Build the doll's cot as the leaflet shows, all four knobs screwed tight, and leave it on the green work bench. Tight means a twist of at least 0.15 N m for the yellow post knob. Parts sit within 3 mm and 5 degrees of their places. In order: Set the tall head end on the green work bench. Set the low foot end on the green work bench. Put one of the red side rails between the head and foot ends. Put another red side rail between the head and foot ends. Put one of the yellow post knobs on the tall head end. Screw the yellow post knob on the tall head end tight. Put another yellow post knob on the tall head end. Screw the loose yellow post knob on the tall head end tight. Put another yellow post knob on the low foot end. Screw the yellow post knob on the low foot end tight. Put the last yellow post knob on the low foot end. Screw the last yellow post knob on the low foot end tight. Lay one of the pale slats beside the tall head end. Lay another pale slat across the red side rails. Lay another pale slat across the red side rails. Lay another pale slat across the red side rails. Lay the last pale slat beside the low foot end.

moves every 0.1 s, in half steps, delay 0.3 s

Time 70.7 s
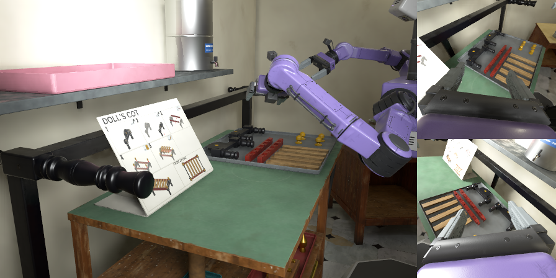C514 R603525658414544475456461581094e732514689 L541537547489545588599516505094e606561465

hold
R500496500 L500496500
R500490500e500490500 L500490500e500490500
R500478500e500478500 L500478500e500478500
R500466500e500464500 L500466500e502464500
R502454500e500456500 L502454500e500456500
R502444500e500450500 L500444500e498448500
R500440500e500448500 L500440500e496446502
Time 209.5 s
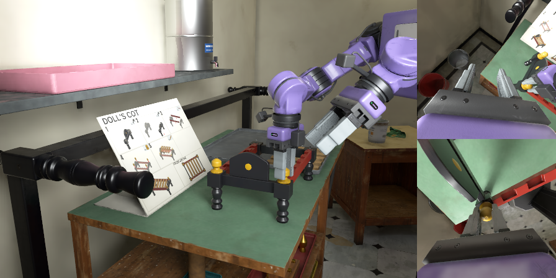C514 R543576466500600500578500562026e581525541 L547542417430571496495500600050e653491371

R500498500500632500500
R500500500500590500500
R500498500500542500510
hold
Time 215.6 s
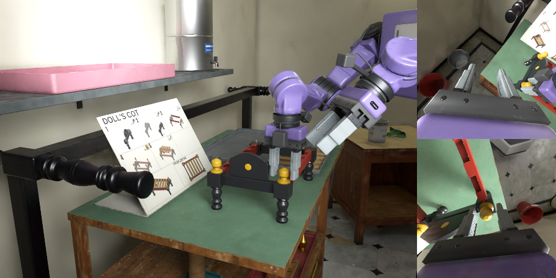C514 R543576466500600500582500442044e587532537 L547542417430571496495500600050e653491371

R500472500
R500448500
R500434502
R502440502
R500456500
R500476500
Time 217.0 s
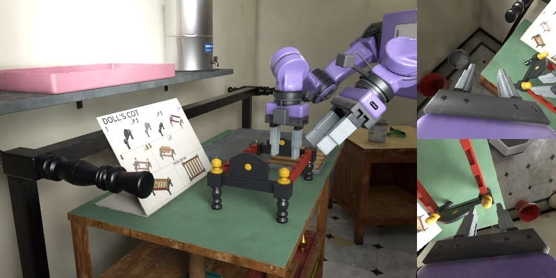C514 R544562467500600500581500442044e584526539 L547542418430571497496500600050e653491371

R503496506 B479501463
B489500481
R495504493 L493506491
R493506491500500498500 L493508489
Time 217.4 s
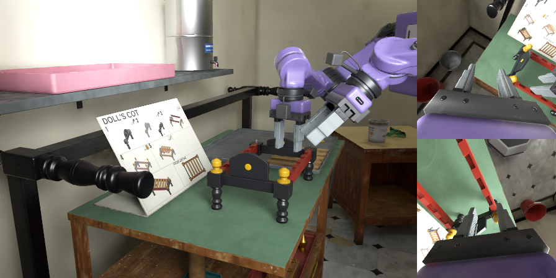C514 R551562486499600500573500432044e598526551 L548541437429571506508500600050e646491376

hold
hold
hold
hold
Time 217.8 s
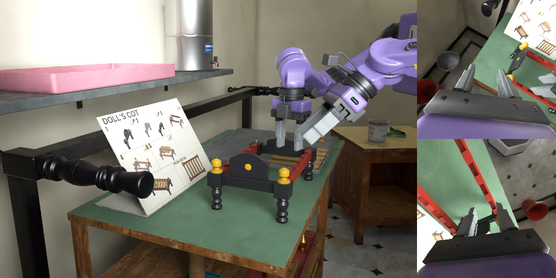C514 R550563485500600500573500431044e599526551 L547543436430571506509500600050e646491376

hold
R503496516500494500500
R512490541500488500500
R525486581500476500500
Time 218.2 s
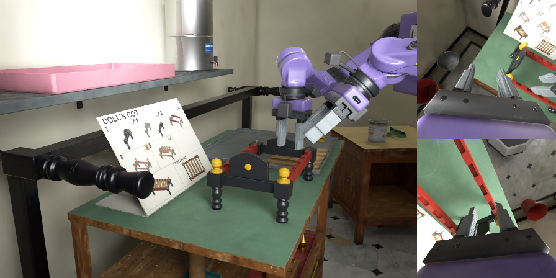C514 R551562486500600500573500432044e599526551 L547542437430571506509500600050e646491376

R534490611500466500504
R540500634500458498500
R541508644500456498500e521504652
R543514646502454498500
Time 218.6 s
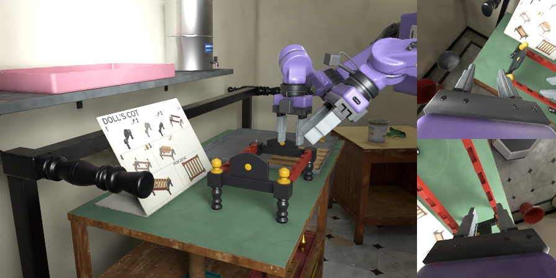C514 R553560495499600500579500439044e599527559 L547542436430571506509500600050e646491376

R545516647502454498500
R545518647502454498500
R545520647502454498500
R543522646502454498500e583472628
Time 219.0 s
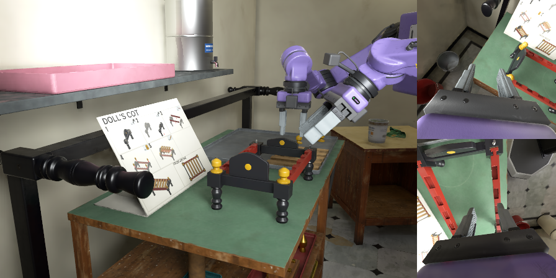C514 R561562521499600499593501464048e602529587 L547542437430571506509500600050e646491376

R543522646502454498500e587448624
R543522646502454498500e590420620
R545524647500456498500e595400609
R545526645500456498500e600392593
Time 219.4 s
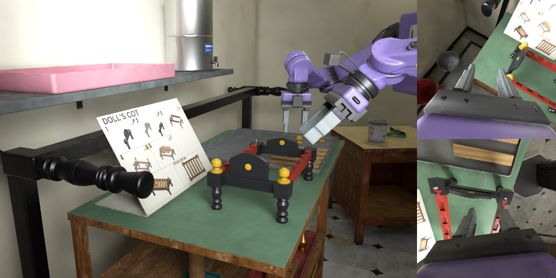C514 R569566551499600500600501496048e619525618 L547542437430571506509500600050e646491376

R543524644500456498500e600394571
R544524642500456498500
R542526642500456500500
R542528642500456500500
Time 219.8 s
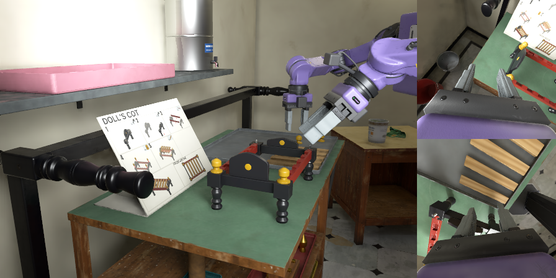C514 R577571578500600500597500525048e638506636 L547542437430571506509500600050e646491376

R541530644500456500500
R541530644500456500500
R542532642502456500500
R542534642502456500500e535450495
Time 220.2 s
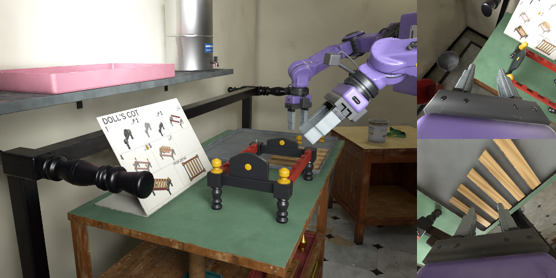C514 R585576604500600500586500551048e654489641 L547542437430571506509500600050e646491376

R544536642502456500500
R542538640500456500500
R540540634500456500500
R535542622500462500500
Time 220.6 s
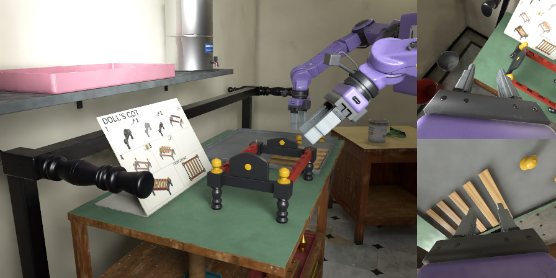C514 R592582628500600500571500571048e660482641 L547542437430571506509500600050e646492376

R531542603502468500500
R522534570502478500500
R512526541502486500500
R505514516
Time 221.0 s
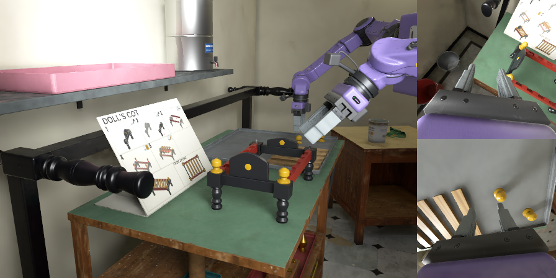C514 R599589652500600499550500587048e662480640 L547542437430571506509500600050e646492376

hold
hold
hold
hold
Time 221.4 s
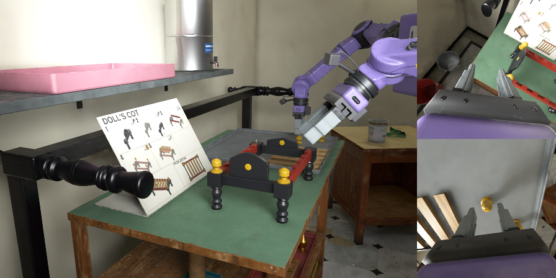C514 R601594659500600500542500591048e661483641 L547542437430571506509500600050e646492376

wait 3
R502506498
R502516498
R502532498
R500540500
R500536500
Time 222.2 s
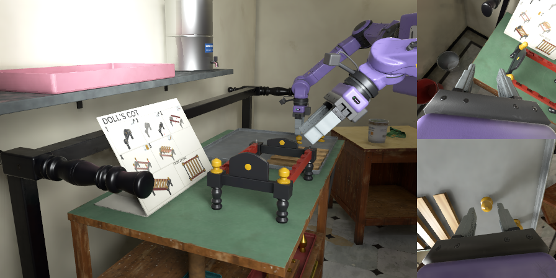C514 R601594659500600500542500591048e661484641 L547542437430571506509500600050e646492376

R500526500
R502514500
hold
R500500500
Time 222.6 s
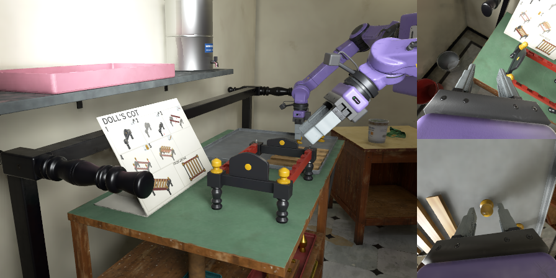C514 R601601659500600500542500591048e659487641 L547542437430571506509500600050e646492376

hold
R500500500500500500460
R500500500500500500460
R500500500500500500460
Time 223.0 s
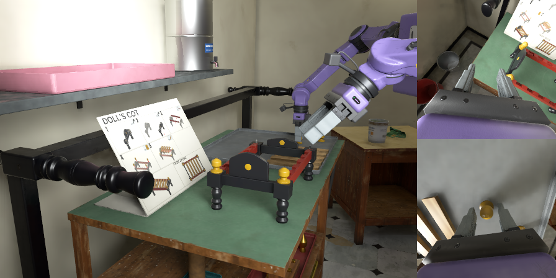C514 R601602659500600500542500591048e658488641 L547542437430571506509500600050e646492376

R500498500500500500490
R500498500500500500490
R500500500500500500490
R500500500
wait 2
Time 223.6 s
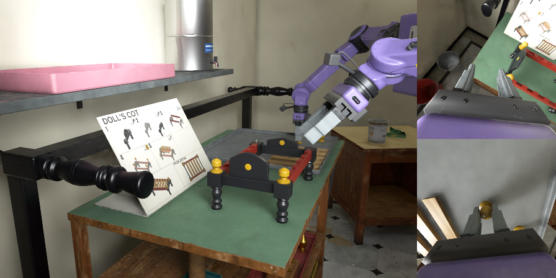C514 R601602659500600500542500591026e658488641 L547542437430571506509500600050e646492376

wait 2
R500488500
R500472498500498500500e508478499
R495446492500490500500e516464497
R486428477498478500500e518456496
R468420451498454500500
R450424425498428500500
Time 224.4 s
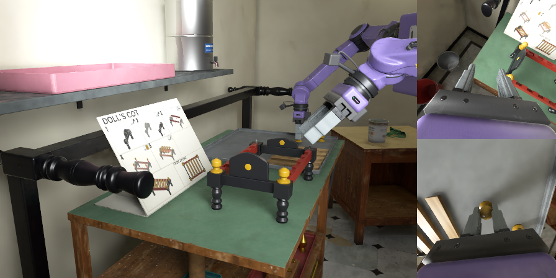C514 R601597659500600500541500591026e660485641 L547542437430571506509500600050e646491376

R434434402500404500500
R427446389500392500500
R422454383500386500500
R422458381498384498500
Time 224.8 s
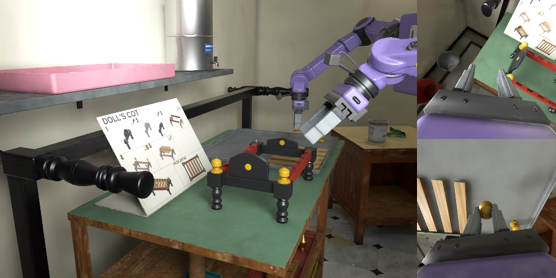C514 R595585649500600500509500600026e662480640 L547542437430571506509500600050e646491376

R422462381498382500500
R420466381500382500500
R420468379500382500500
R420470379500382500500
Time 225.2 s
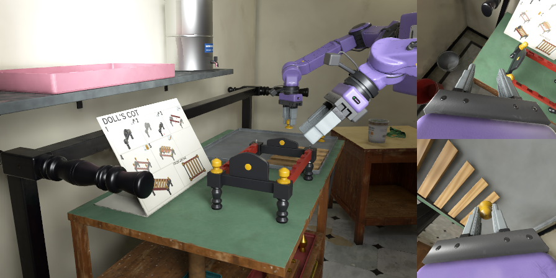C514 R579575625501600500433501574026e655488641 L547542437430571506509500600050e646491376

R420470379500380500500
R421474377500380500500
R419476376500380502500e394550445
R421480377498380502500e393538434
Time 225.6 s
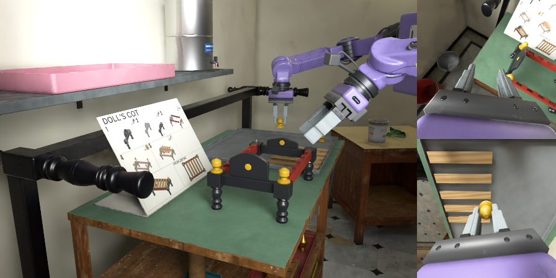C514 R565569602501600500400501507026e639502637 L547542437430571506509500600050e646491376

R420486379498380500500
R424494383500384500500
R435508398500400502500
R449522419500422502500
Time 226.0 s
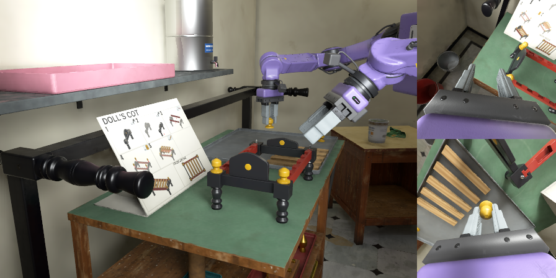C514 R550566579501600500424501435026e620509625 L547542437430571506509500600050e646491376

R470528451500452502500
R486526479500476502500
R496518496498490502500
hold
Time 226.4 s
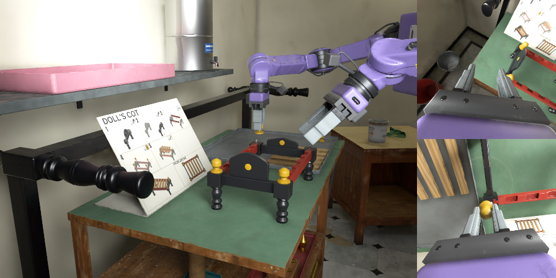C514 R540568564501600500465501406026e608509615 L547542436430571506509500600050e646491376

R500502502
hold
hold
R500502502
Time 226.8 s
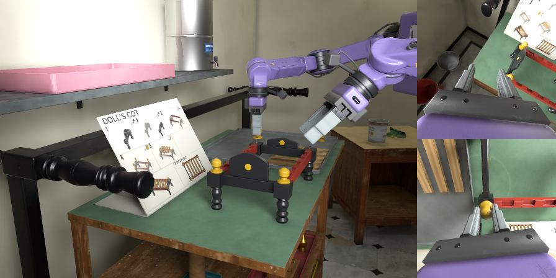C514 R539570563500600500472500404026e606510613 L547542437430571506509500600050e646491376

R498504502
R496510504
R496514504e499512494
R498518502
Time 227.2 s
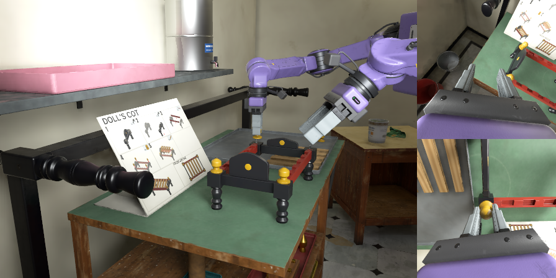C514 R539571563500600500471500404026e606510612 L547542437430571506509500600050e646491376

R500520500
R500516500
R500510500
R500506500
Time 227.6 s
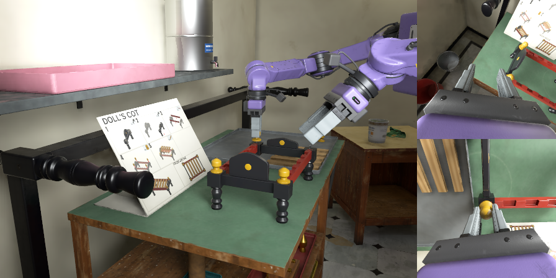C514 R538574563500600500471500404026e606512612 L547542437430571506509500600050e646491376

hold
hold
R500504500500548500500
R500504500500596500500e503520494
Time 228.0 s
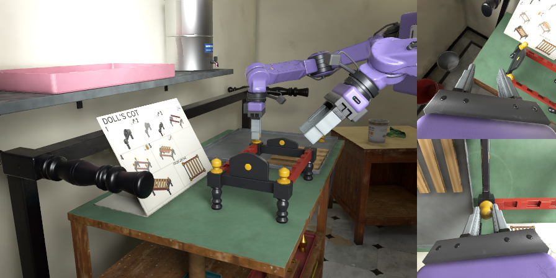C514 R538575563500600500471500404026e606513612 L548542437430571506509500600050e646491376

R500504500500630500500
R500504500500636500500
R500504500500636500500e507528491
R498504500500636500500
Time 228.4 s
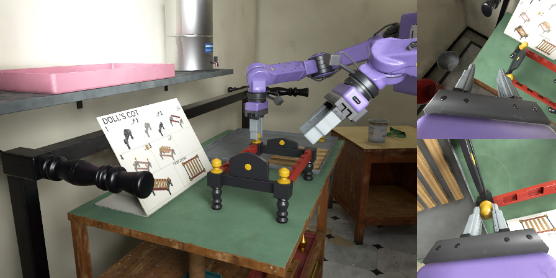C514 R538575563500600500431500428026e607515611 L547542437430571506509500600050e646491376

R498504500500636500500
R498504500500636500500e507532487
R498504500500636500500
R500504500500636500500
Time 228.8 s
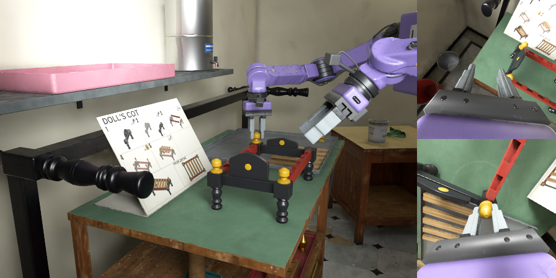C514 R538575563500600500400500506026e608519609 L548542437430571506509500600050e646491376

R500504500500636500500
R500504502498638500500e502510496
R498504500500638500500e500498502
R498504502500636500500
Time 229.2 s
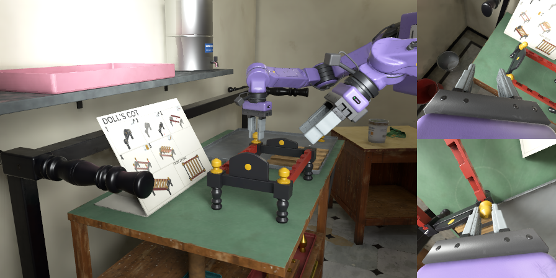C514 R538575563500600500431500573026e609523608 L548542437430571506509500600050e646491376

R498504500500636500500e500500500
R498504502500636500500e500498500
R498504502500636500500e500498500
R498504502500636500500e500504498
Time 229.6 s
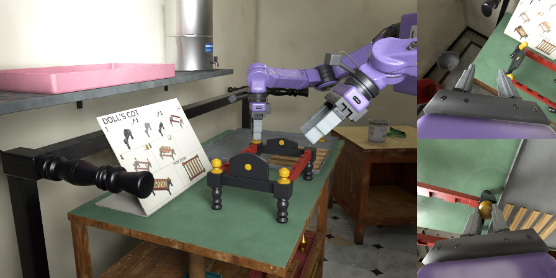C514 R538575563500600500511500599026e609525607 L548542437430571506509500600050e646491376

R498504502500636500500e500504498
R498504502500636500500e500500500
R498504502500636500500
R498504502500638500500e500500500
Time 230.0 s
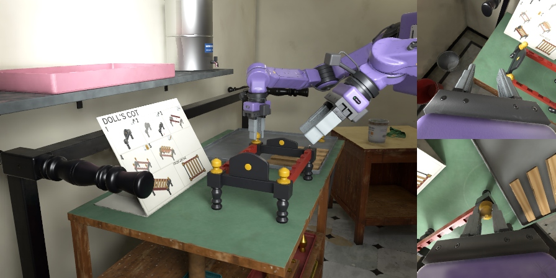C514 R538575563500600500588500547026e609525607 L548542436430571506509500600050e646491376

R500504502500638500500e498498502
R500504502500636500500e500496504
R500504502500636500500
R500504502500628500500
